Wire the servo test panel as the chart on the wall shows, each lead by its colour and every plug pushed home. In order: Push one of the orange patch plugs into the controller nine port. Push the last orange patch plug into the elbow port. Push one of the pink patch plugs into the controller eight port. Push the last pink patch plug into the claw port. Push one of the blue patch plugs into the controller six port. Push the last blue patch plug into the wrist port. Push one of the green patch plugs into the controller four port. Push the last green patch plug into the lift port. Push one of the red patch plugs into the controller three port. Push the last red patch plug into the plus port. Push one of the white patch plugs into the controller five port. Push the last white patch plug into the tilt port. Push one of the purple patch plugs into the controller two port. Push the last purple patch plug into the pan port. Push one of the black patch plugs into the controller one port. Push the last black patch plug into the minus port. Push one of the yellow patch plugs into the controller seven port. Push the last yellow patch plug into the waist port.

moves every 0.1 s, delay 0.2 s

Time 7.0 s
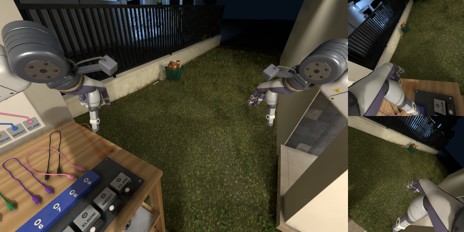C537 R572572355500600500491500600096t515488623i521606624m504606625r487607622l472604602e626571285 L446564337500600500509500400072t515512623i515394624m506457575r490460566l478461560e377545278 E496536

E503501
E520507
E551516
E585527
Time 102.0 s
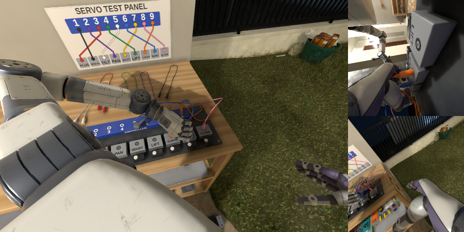C551 R587606281423553535549515586096t515488623i521606624m504606625r487607622l472604602e616585160 L514621333577555532459505591012t518473607i518434608m507457574r490460566l478460557e397560325 E540550

L493496498
L492490497t500499499
L496481498t500498499l500501501
L498471500496496502500
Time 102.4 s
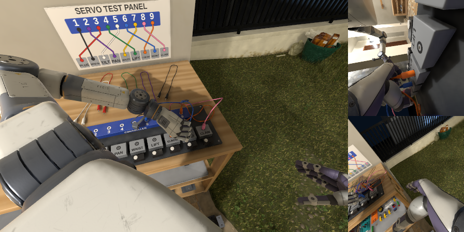C551 R587606281423553535549515586096t515488623i521606624m504606625r487607622l472604602e616585160 L512619332577555532459505591012t517473607i518435608m507457574r490460566l478460559e396554325 E540550

L497461503491491504500
L489457508486486507500l501500500
L477459515483483508500
L465468523482481509500
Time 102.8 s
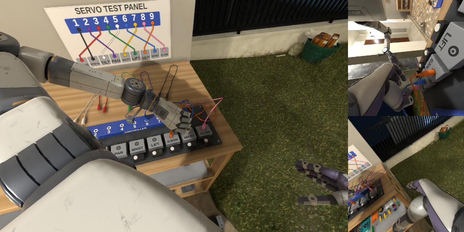C551 R587606281423553535549515586096t515488623i521606624m504606625r487607622l472604602e616585160 L509605333570563533448513585011t518471606i518435608m507457574r490460566l478461560e397535323 E540550

L456482529482480509500
L452494532481480509500
L451499533481481509500e510466483
L450501533481481510500
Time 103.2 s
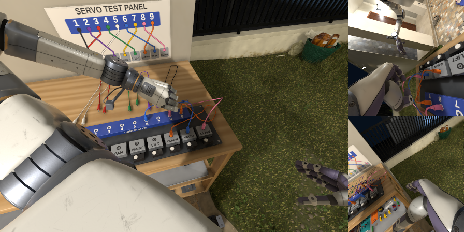C551 R587606281423553535549515586096t515488623i521606624m504606625r487607622l472604602e616585160 L492597344552580531425525561010t517471606i518435608m507457574r490460566l479461559e397514310 E540550

L450501533482481510500
L450501532482481510500
L451501532482481510500
L450501532482481510500
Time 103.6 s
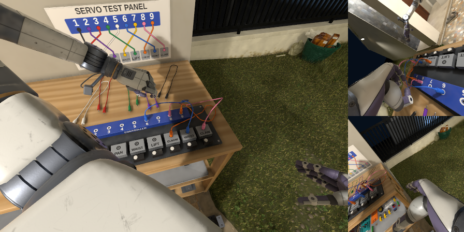C551 R587606281423553535549515586096t515488623i521606624m504606625r487607622l472604602e616585160 L467597358531593517407526527010t517471606i518435608m507457574r490460566l479461559e403503308 E540550

L450501533481481510500
L451501532482481510500
L450503532482481510500
L454510529483482509500
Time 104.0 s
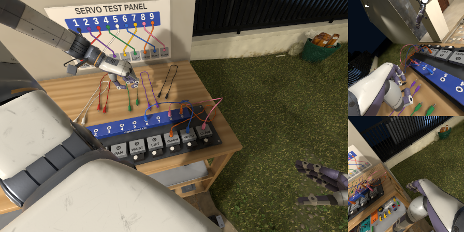C551 R587606281423553535549515586096t515488623i521606624m504606625r487607622l472604602e616585160 L448598369518598500402518498010t517471606i518435608m507457574r490460566l479461559e411500314 E540550

L461519525484483508500
L474525517487487507500e509520526
L487526509492492505500
L497519502496496503500
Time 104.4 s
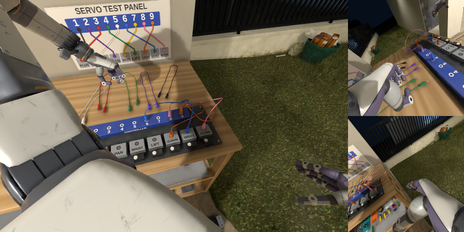C551 R588606281423553535549515586096t515488623i521606624m504606625r487607622l472604602e616585160 L431604378510597480404504472011t517471606i518435608m507457574r490460566l479461559e415507324 E540550

L500509500
hold
hold
hold
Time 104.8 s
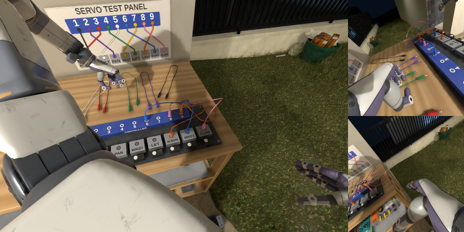C551 R587606281423553535549515586096t515488623i521606624m504606625r487607622l472604602e616586160 L430609379508597476405500468011t517471606i518435608m507457574r490460566l479461559e415510327 E540550

L505505488497502499500
L511512476492504498500
L518526474488505497500
L523538480486506496500
L522542490488505497500
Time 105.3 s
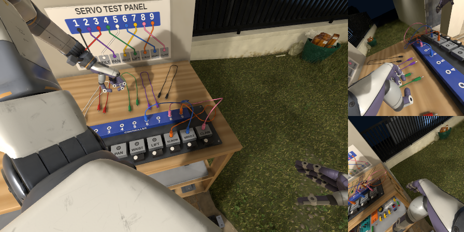C551 R587606281423553535549515586096t515488623i521606624m504606625r487607622l472604602e616586160 L434615371509594467404500473011t517471606i518435608m507457574r490460566l479461559e415513330 E540550

L518538499492503498500
L513529502
L509520501e502518508
L507513501
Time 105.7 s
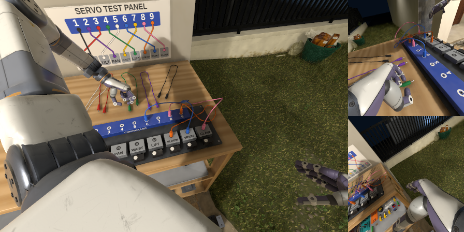C551 R587606281423553535549515586096t515488623i521606624m504606625r487607622l472604602e616585160 L442629368510588454402500478011t517471606i518435608m507457574r490460566l479461559e415527336 E540550

L505509502500500500500
L502505501
L500503500
Lt499500501
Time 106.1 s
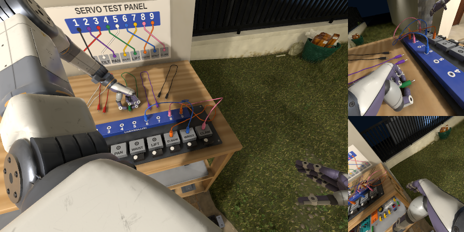C551 R587606281423553535549515586096t515488623i521606624m504606625r487607622l472604602e616585160 L444633369510588454402500478010t518471606i518436607m507457574r490460566l479461559e415530338 E540550

Li499499501m499499500
hold
L501500501500498500500t498500501
L501499502500496500500
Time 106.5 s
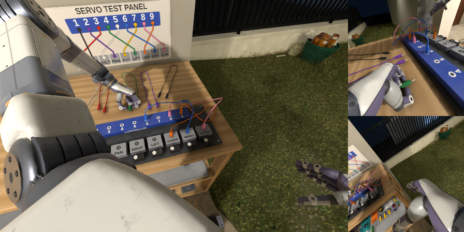C551 R587606281423553535549515586096t515488623i521606624m504606625r487607622l472604602e616585160 L444633369510588454402500478010t518471606i518436607m506456574r490460566l479461559e415530338 E540550

L501501502i499499501
L500504500i500501500
L500504500
hold
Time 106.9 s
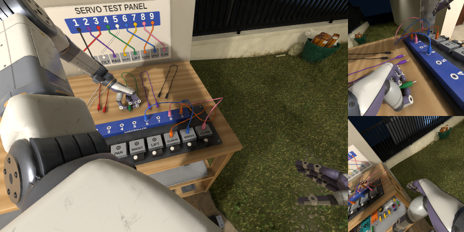C551 R587606281423553535549515586096t515488623i521606624m504606625r487607622l472604602e616585160 L445633370512588455403500475011t518471607i517435608m506456574r490460566l479461559e415530338 E540550

Lt499499501
hold
Lt499495500i500505500
hold
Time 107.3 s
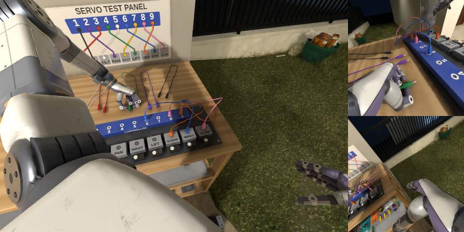C551 R587606281423553535549515586096t515488623i521606624m504606625r487607622l472604602e616585160 L445633370512589455403500475011t518471606i518435608m506456574r490460566l479461559e415530338 E540550

hold
Li501505500
Lt499498500
Li500505500
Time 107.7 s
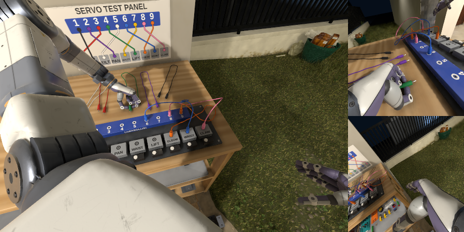C551 R587606281423553535549515586096t515488623i521606624m504606625r487607622l472604602e616585160 L445633370512589455403500475005t518467606i518439608m506456574r490460566l479461559e415530338 E540550

Lt500500499i500501499
Lt500495497i501506497m501500498r500500498l500500498
Lt501489494i502510494m501500497r500500497
Lt501488494i502511494m500500497l501500497
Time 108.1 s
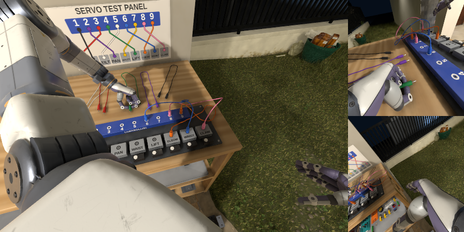C551 R587606281423553535549515586096t515488623i521606624m504606625r487607622l472604602e616585160 L445633370512589455403500475003t518467605i519442607m506456574r490460566l479461559e415530338 E540550

Lt501488495i502512495m500500497r500500497
L499498499t501488495m500500497r500500497l501499498
L499493499500500500500m500500497r500500497l500500498
L500483500502501499500t501489495i502510494m500500497r500500497l500500498
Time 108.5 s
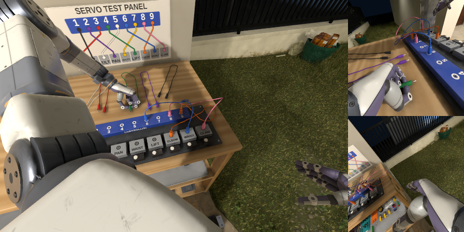C551 R587606281423553535549515586096t515488623i521606624m504606625r487607622l472604602e616585160 L445633370512589455403500475001t518465605i519443607m506456570r490460562l479461556e415530338 E540550

L501475499505504497500t500494497i501506496m500500497l500500498
L503468497510509493500t500495498i501505498m500500497r500499497l500499498
L505465496515513490500m500500497l500499498
L508464495519516488500m500500497l500499498
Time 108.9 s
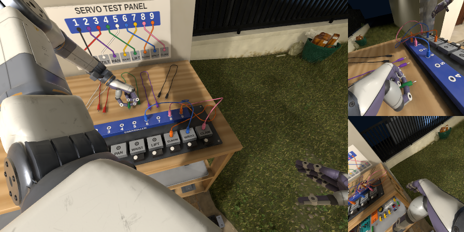C551 R587606281423553535549515586096t515488623i521606624m504606625r487607622l472604602e616585160 L445626369513590459402504479001t518465606i519443607m506456566r490460559l479460554e414522334 E540550

L510463493521517487500t501494497i501507496m500499498r499499498
L512463491521517487500t501495497i501505496l500499499
L513463491520517487500t501494497i501507496r500499499e490480477
L512468491518515489500t501495498i501505497r500498499
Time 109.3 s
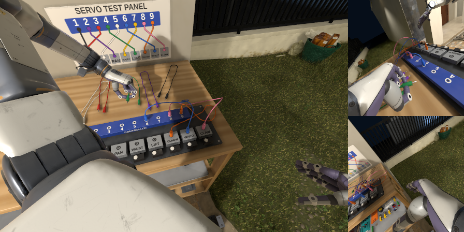C551 R587606281423553535549515586096t515488623i521606624m504606625r487607622l472604602e616585160 L449610368522596483403523505001t518465606i518443608m506455563r490459557l478459551e408512323 E540550

L510474493515512490500t501494497i501506497
L506485496508507494500t501495498i501505497
L501495499502503498500
hold
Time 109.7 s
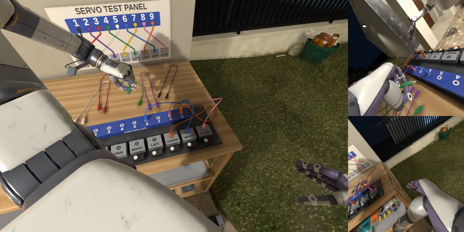C551 R587606281423553535549515586096t515488623i521606624m504606625r487607622l472604602e616585160 L454598365535594501411533531002t518466606i519443607m506455563r490457556l478458551e405508316 E540550

hold
L500500500500500500500
hold
hold
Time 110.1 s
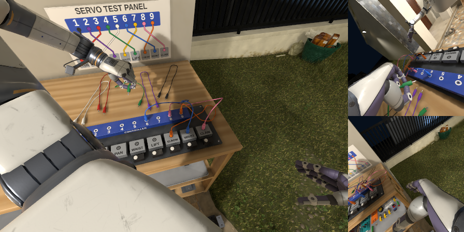C551 R587606281423553535549515586096t515488623i521606624m504606625r487607622l472604602e616585160 L454597365535594501411533532002t518466606i519443607m506455563r490457556l478458551e405508316 E540550

hold
B498501500
B490507500
B477516500
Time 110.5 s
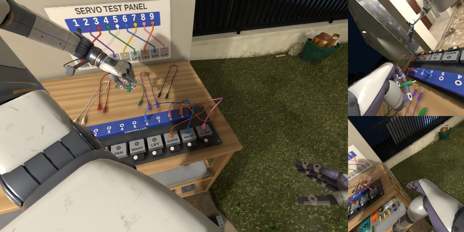C551 R587606281423553535549515586096t515488623i521606624m504606625r487607622l472604602e616585160 L454597365535594501411533532002t518466606i519443607m506455563r490457556l478458551e405508316 E540550

B465525500
B457531500
B453532500
B454531500
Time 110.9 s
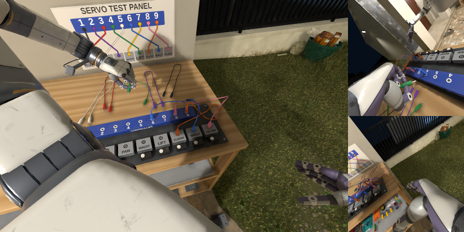C551 R587606281423553535549515586096t515488623i521606624m504606625r487607622l472604602e613585159 L454597365535594501411533532002t518466606i519443607m506455563r490457556l478458551e402508316 E540550

B462527500
L502500500 B473520500
B486510500
hold
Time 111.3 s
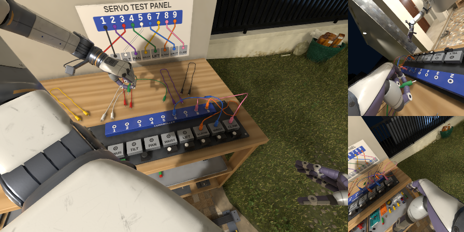C551 R588605281423553535550515586096t515488623i521606624m504606625r487607622l472604602e617586160 L455597365536593501411533533002t518466606i519443607m506455563r490457556l478458551e406508317 E540550

hold
hold
hold
hold
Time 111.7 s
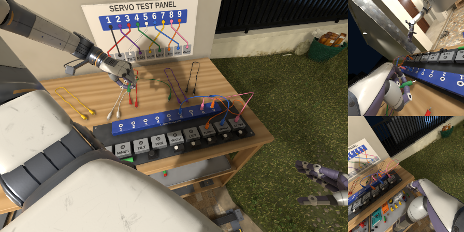C551 R587606281423553535549515586096t515488623i521606624m504606625r487607622l472604602e615585160 L454597365535594501411533532002t518466606i519443607m506455563r490457556l478458551e404508316 E540550

hold
hold
L502500499501501500500
L507500495506505496500
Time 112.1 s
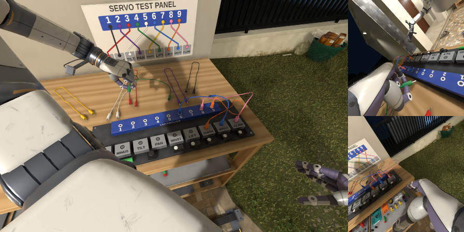C551 R588606281423553535549515586096t515488623i521606624m504606625r487607622l472604602e616585160 L455597365535594501411533532002t518466606i519443607m506455563r490457556l478458551e406508316 E540550

L514500491512510493500
L520499487516513490500
L523499485519515489500t500494497i501506497
L524500484520517488500
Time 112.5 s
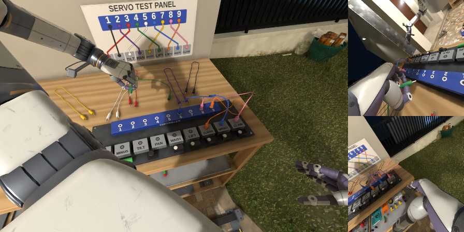C551 R588606281423553535549515586096t515488623i521606624m504606625r487607622l472604602e616585160 L459597363541591508417534545002t518466606i519443607m506455563r490457556l478458551e402510314 E540550

L524500485520517487500
L524500485520517487500t501493497i502507497
L523502485520517488500t501491496i502508496
L523506485520517488500t501490495i502510495
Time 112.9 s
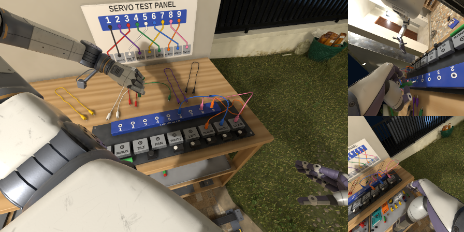C551 R587606281423553535549515586096t515488623i521606624m504606625r487607622l472604602e616585160 L470597357560577521437529572002t518465606i519443607m506455563r490457556l478458551e396516312 E540550

L520512487519516488500t501489494i501511493
L515518490519516488500t501487493i501512492
L510523493518515489500t501489495i501510494
L506526495514512492500t501494497i501506497m500500499
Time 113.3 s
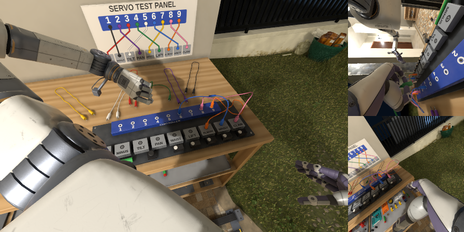C551 R587606281423553535549515586096t515488623i521606624m504606625r487607622l472604602e616585160 L479599352577559525460514591001t518465606i519443607m506455563r490457556l478458551e393526314 E540550

L503527497509508495500t501495498i499505498
L501525499505504497500i501505498
L500521500i501505497
L500514500
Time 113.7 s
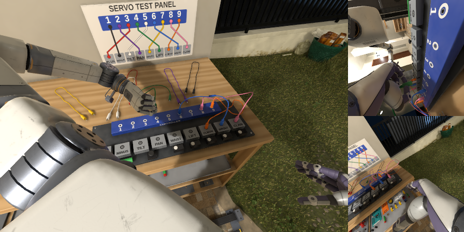C551 R587606281423553535549515586096t515488623i521606624m504606625r487607622l472604602e616585160 L482610350586546522476500597002t518466606i518443608m506455562r490457556l478458551e393536319 E540550

L500508500
hold
L500501500
hold
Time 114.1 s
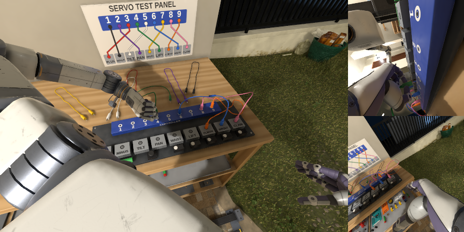C551 R587606281423553535549515586096t515488623i521606624m504606625r487607622l472604602e616585160 L482615350587545522476499597002t518466606i519443607m506455562r490457556l478458551e393539320 E540550

hold
hold
hold
L499502499499500499500
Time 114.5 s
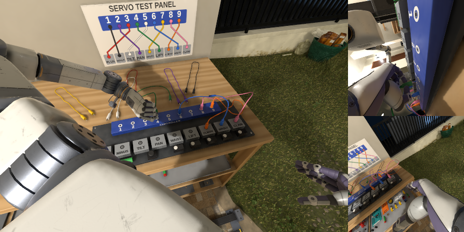C551 R587606281423553535549515586096t515488623i521606624m504606625r487607622l472604602e616585160 L482615350587545522476499597002t518466606i519443607m506455562r490457556l478458551e393538320 E540550

L499504499498500497500
L499506500
L499506500499500499500
L500506500
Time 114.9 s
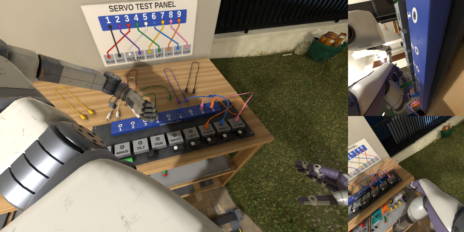C551 R587606281423553535549515586096t515488623i521606624m504606625r487607622l472604602e616585160 L482616350588543521476501597002t518466606i519443607m506455562r490457556l478458551e393540320 E540550

L500506500
L500504500
Lt502494497m500500501
Lt502493496i501507496
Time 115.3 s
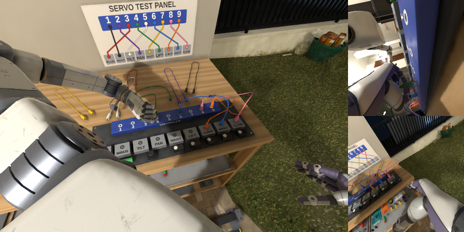C551 R587606281423553535549515586096t515488623i521606624m504606625r487607622l472604602e616585160 L482618350588543521476502597002t517466606i519443607m506455562r490457556l478458551e394542321 E540550

Lt502491496i502508496
Lt502488494i502511494
L500503501t503484491i503514491
L500505501t503483491i503515491
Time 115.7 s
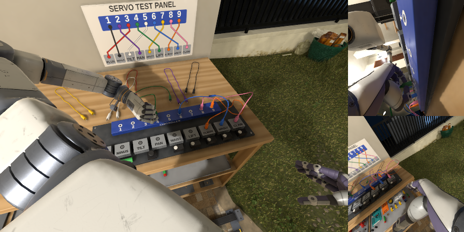C551 R587606281423553535549515586096t515488623i521606624m504606625r487607622l472604602e616585160 L482618350588543521476502597001t518465605i519443607m506455563r490457556l478458551e394542321 E540550

L499507501t503482490i504517490
L499507501
L499508501
L499508501
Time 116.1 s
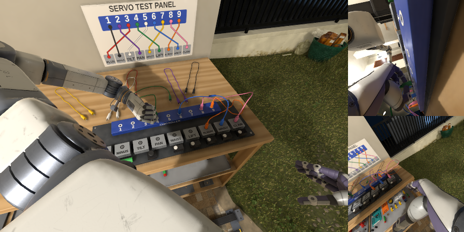C551 R587606281423553535549515586096t515488623i521606624m504606625r487607622l472604602e616585160 L482620350588543521476502597000t517464605i518443608m506455563r490457556l478458551e394543322 E540550

L499509502
L499510502
L500508502
L499507501
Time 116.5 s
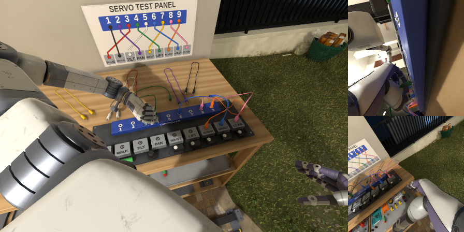C551 R587606281423553535549515586096t515488623i521606624m504606625r487607622l472604602e616586160 L482621350588543521476502597000t517464605i518443608m506455563r490457556l478458551e394544322 E540550

hold
hold
L499504501
L499501500
L500500500
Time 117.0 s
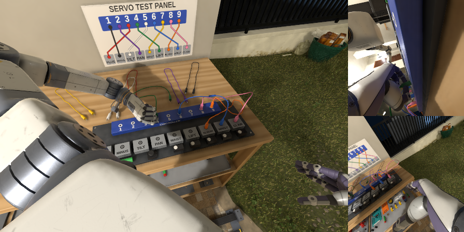C551 R587606281423553535549515586096t515488623i521606624m504606625r487607622l472604602e616586160 L482621350588543521476502597000t516464605i518443608m506455563r490457556l478458551e394544322 E540550

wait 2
Lt503487493i503513492
Lt501495498i501505498
Lt500501500i500499500
Lt500504501i500497500
